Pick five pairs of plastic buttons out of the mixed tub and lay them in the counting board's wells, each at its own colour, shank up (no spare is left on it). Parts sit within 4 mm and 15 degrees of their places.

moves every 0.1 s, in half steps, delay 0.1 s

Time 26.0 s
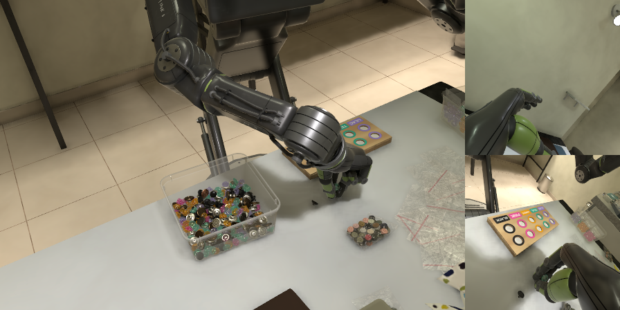C539 R531648401500600500568500573000t515540624i524549625m506549625r490541561l478540555e467596434 L570555406421512440443522579096t515512623i521394624m504394625r487393622l472396602e616608504

hold
R499500502
hold
hold
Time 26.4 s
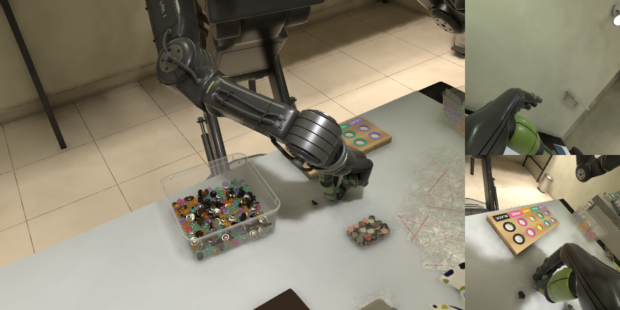C539 R531649401500600500568500573000t515540624i524549625m506549625r490541561l478540555e468596434 L570555406421512440443522579096t515512623i521394624m504394625r487393622l472396602e616608504

Ri499499499
Rt500501500i500503500m500503500r500500501l501499501
Rt500494501i500510501m500510501r500499503l500500502
Rt500489500i501511500m500514500r500499505l500500503
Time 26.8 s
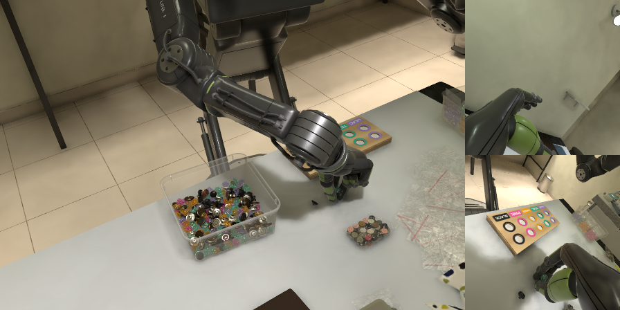C539 R531649401500600500568500573000t515540624i524552625m506551625r490541561l479540556e468596434 L570555406421512440443522579096t515512623i521394624m504394625r487393622l472396602e616608504

Rt500489500i500512500m500512500l500500502
Ri500507500l500500502
hold
Rl500499501
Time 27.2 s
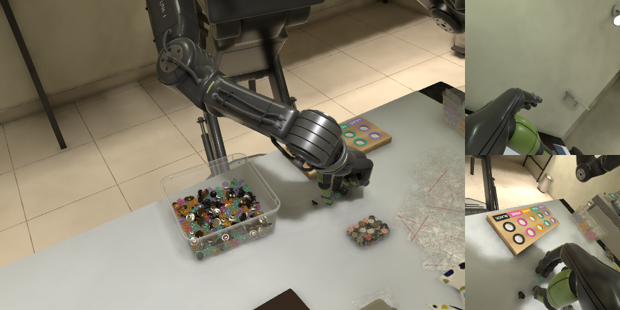C539 R531649401500600500568500573020t515529624i524564625m506565625r490540566l478540559e468596434 L570555406421512440443522579096t515512623i521394624m504394625r487393622l472396602e616608504

hold
hold
Rl501500500
hold
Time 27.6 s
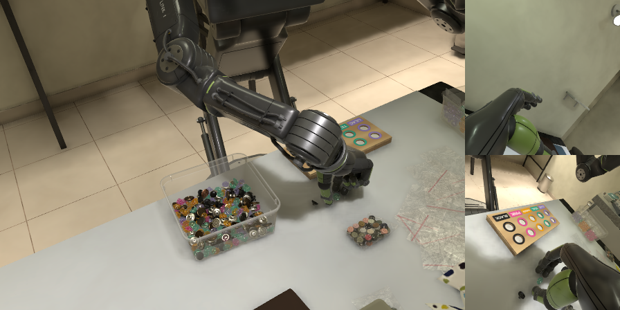C539 R531649401500600500568500573021t515529624i524564625m506565625r490540566l478539559e468596434 L570555406421512440443522579096t515512623i521394624m504394625r487393622l472396602e616608504

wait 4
R499496502
hold
R497494501
R496488502
R496482502
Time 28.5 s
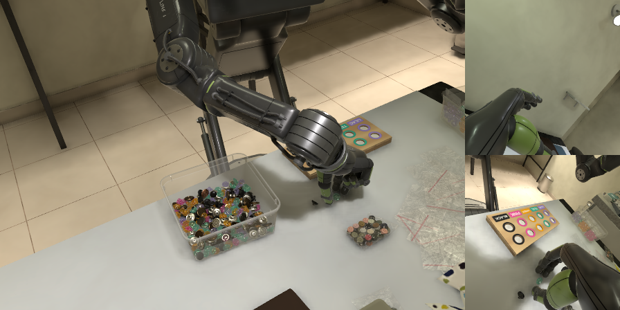C539 R531649401500600500568500573021t515529624i524564625m506565625r490540566l479539559e468596434 L570555406421512440443522579096t515512623i521394624m504394625r487393622l472396602e616608504

R494476499
R491470495
R490466494
R490468494
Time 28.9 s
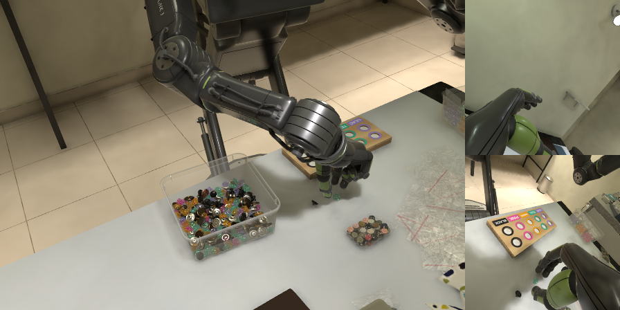C539 R530643400500600500568500573021t515529624i524564625m506565625r490540566l479539559e466594433 L570555406421512440443522579096t515512623i521394624m504394625r487393622l472396602e616608504

R493480496
hold
hold
hold
R499498502e509506505
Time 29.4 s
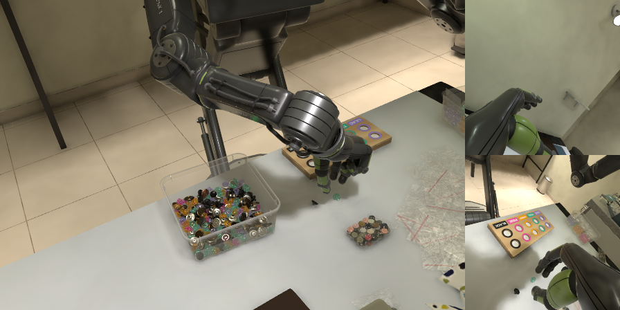C539 R529640399500600500568500573021t515528624i524564625m506565625r490540566l479539559e466593432 L570555406421512440443522579096t515512623i521394624m504394625r487393622l472396602e616608504

Re516518512
Re523522516
R499496502e525520517
Re528516516
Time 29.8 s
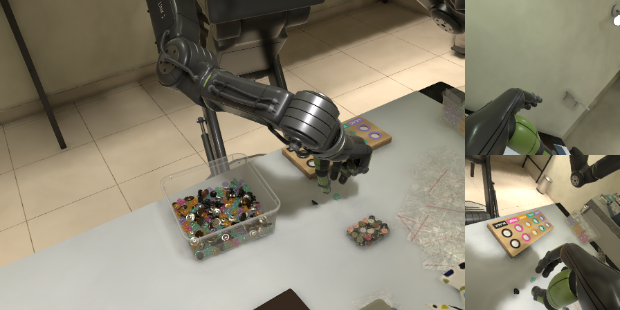C539 R529640399500600500568500573021t515528624i524564625m506565625r490540566l479539559e469596434 L570555406421512440443522579096t515512623i521394624m504394625r487393622l472396602e616608504

Re528516516
Re528512516
R497496501498500499500e528512516
R500496500e530508516
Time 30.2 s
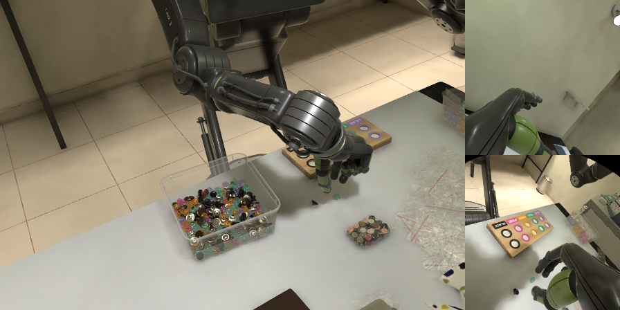C539 R529640399500600501568500573021t515528624i524564625m506565625r490540566l479539559e474600438 L570555406421512440443522579096t515512623i521394624m504394625r487393622l472396602e616608504

R499498502e523504511
hold
hold
hold
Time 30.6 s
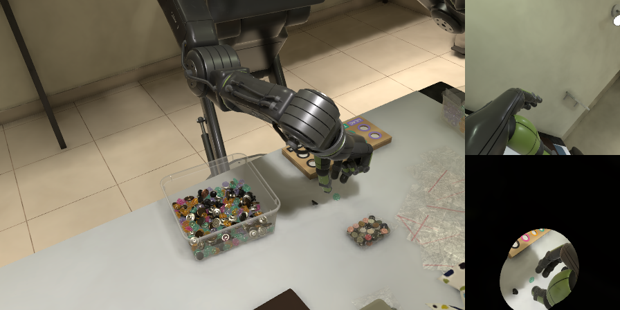C539 R530640399500600500568500573021t515528624i524564625m506565625r490540566l479539559e478601440 L570555406421512440443522579096t515512623i521394624m504394625r487393622l472396602e616608504

Ri500502500
Rt500493502i499510502m500494496
Rt500479502i498524502m499482481
Rt500467500i496532500m499479464
Rt500468497i493528497m500489461
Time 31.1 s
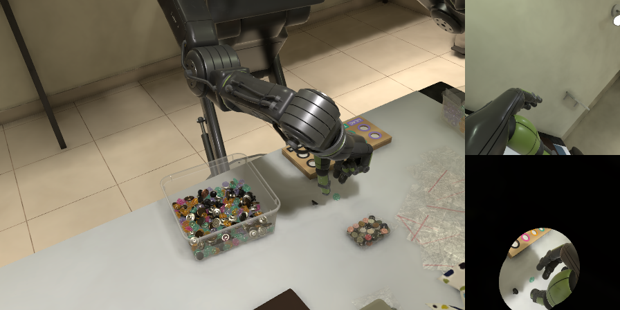C539 R529640399500600500568500573027t515524626i523572627m506561622r490540566l479539559e478601440 L570555406421512440443522579096t515512623i521394624m504394625r487393622l472396602e616608504

Ri494516496m501497472
Ri496507498
Rm501499495
hold
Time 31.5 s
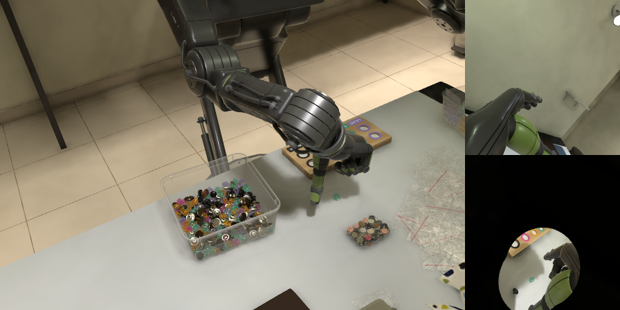C539 R529640399500600500568500573070t515489623i516604624m506544576r490540566l479539559e478601440 L570555406421512440443522579096t515512623i521394624m504394625r487393622l472396602e616608504

Rt500508501i499487501m500500499
R499498502498504499500t500511501i499482497
R499498502494506499500t500513500i499484494e487512502
R499498502490508497500t500511495i501486483
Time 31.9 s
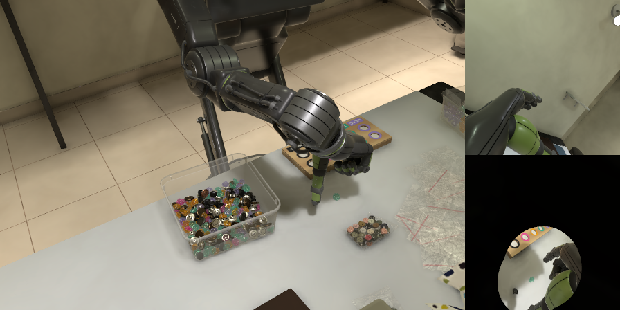C539 R530640399500600500569500573057t515496624i515592624m506544575r490540566l479539559e478602441 L570555406421512440443522579096t515512623i521394624m504394625r487393622l472396602e616608504

R498498503490512494500t500511489i501489486e476526509
R500498504486514492500t501512484i502490492e468532511
R498498503483516493500t501510487i501490498e461532512
R500500504483518493500t501513493i501495500e461530512
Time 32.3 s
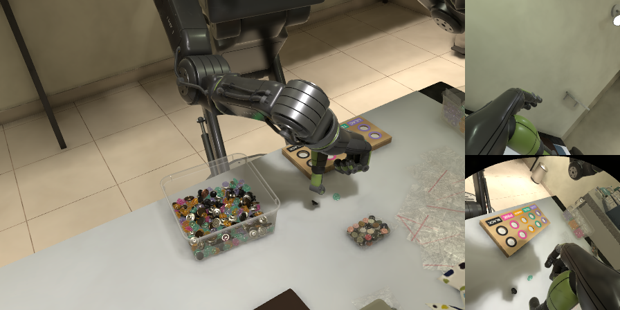C539 R530640399503600491575504566033t516512614i516575608m506544574r490540566l479539559e473608442 L570555406421512440443522579096t515512623i521394624m504394625r487393622l472396602e616608504

R501500505483520490500t501510498i501495500e458528512
R501500505483520490500i501496500e458526512
R501498503482518492500t500497499i500498499e458522512
R501500503482518492500t500503498i501493497m500500498r500500498l500500499e459518511
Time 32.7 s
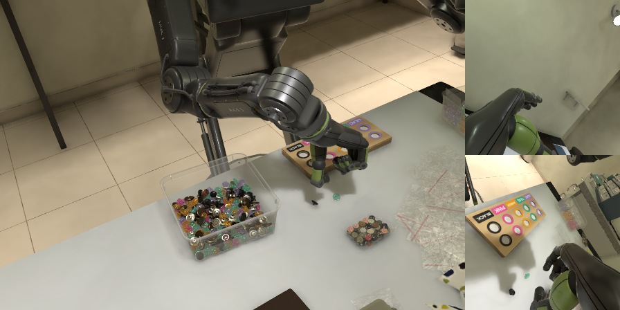C539 R530640399506597477584507554016t517524607i518568608m506544574r490540566l479539559e463614445 L570555406421512440443522579096t515512623i521394624m504394625r487393622l472396602e616608504

R499502502483520490500t500502500i500499500m500500499r500501500l500500501e458516512
R498504503483520490500m500500501r500500501l500500501e458516512
R500508504482518492500t500501500i500500501m500500501r500500501e463516515
R501512505482518492500t500501500i499501501e473522521
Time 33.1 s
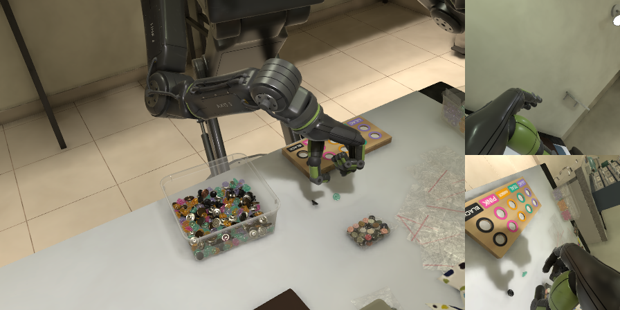C539 R531640398508592462592509539013t517526606i518565607m506544574r490540566l479539560e454618448 L570555406421512440443522579096t515512623i521394624m504394625r487393622l472396602e616608504

R502512504483518490500t500501500
R501514503483520490500
R502512501482520492500i500501500
R501514503482520492500
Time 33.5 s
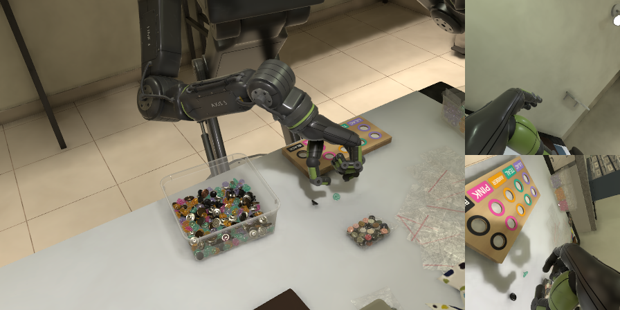C539 R531643398507586450597507525012t517527606i517566608m506544574r490540566l479539560e449623454 L570555406421512440443522579096t515512623i521394624m504394625r487393622l472396602e616608504

R502514504482518492500
R502514504482518492500
R502510501483518493500
R499510502485514494500
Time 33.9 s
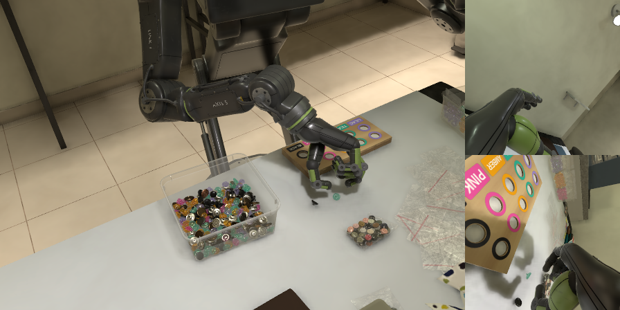C539 R531646398504579439599504512012t517527606i517566608m506544574r490540566l479539560e448629462 L570555406421512440443522579096t515512623i521394624m504394625r487393622l472396602e616608504

R499508502490510494500
R499506502493508496500
R499500502495506497500e497502505
hold
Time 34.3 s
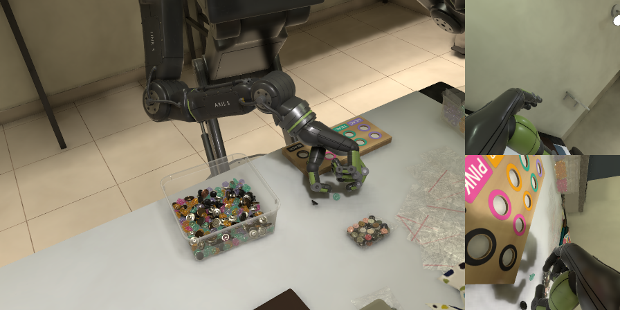C539 R531648398501573432600501502012t517527606i517567608m506544574r490540566l479539560e449632468 L570555406421512440443522579096t515512623i521394624m504394625r487393622l472396602e616608504

R497498501
hold
hold
R496504502500498500500
R495512504500496500500
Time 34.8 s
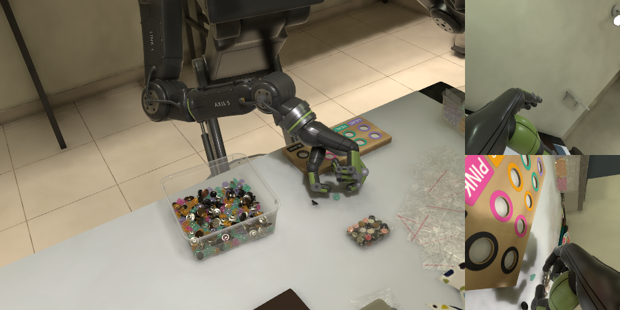C539 R531648398500572431600500500012t517527606i517567608m506544574r490540566l479539560e448632468 L570555406421512440443522579096t515512623i521394624m504394625r487393622l472396602e616608504

R495516504500496500500
R495514504
R496510502
R497508501
